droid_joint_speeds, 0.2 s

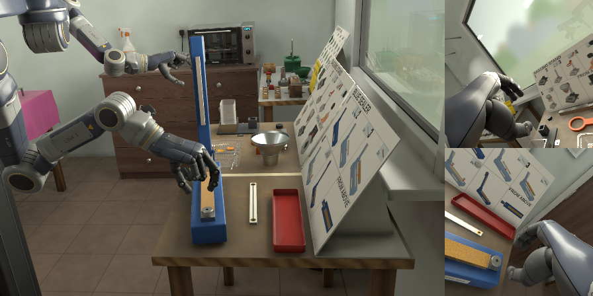R joints -81 22 88 118 -19 -67 -7, 479 -200 146, 21 -4 -98, 96 -19 21, 37, tips 15 21 124, 24 73 126, 6 73 125, -10 40 66, -21 39 60. L joints 93 99 -130 128 -37 -56 129, 452 379 273, 68 18 -71, -68 -18 -71, 48, tips 15 -15 124, 24 -78 125, 6 -79 125, -10 -40 66, -21 -39 59. Torso joints 635. Base. Camera 511 -1008 554, 3 93 -37, 100 -6 -7

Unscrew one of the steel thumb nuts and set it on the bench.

[0.04, 0.28, -0.09, -0.10, -0.54, 0.05, 0.34, 0.61, 0.000, 0.000, 0.000, 0.000, 0.000, 0.000, 0.000, 0.000, 0.000, 0.000, 0.000, 0.000, 0.000, 0.000, 0.000, 0.00, 0.00, 0.00, 0.00, 0.00, 0.00, 0.00, 0.50, 0.000, 0.000, 0.000, 0.000, 0.000, 0.000, 0.000, 0.000, 0.000, 0.000, 0.000, 0.000, 0.000, 0.000, 0.000, 0.000, 0.000, 0.000, 0.00]
